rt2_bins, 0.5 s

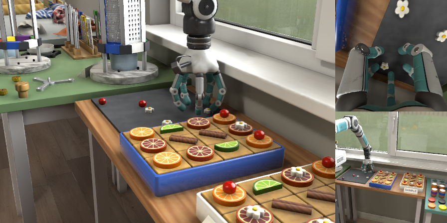R 703 -34 36, 0 0 -100, 42 91 0, 64, tips 0 -40 147, 38 -13 147, 23 32 147, -24 32 147, -38 -13 147. Base. Camera 211 -940 400, 38 85 -35, 91 -41 -1

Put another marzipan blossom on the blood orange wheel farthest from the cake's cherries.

0 131 128 118 128 128 128 179 128 136 128 121 130 128 124 123 128 132 123 128 135 130 128 128 128 128
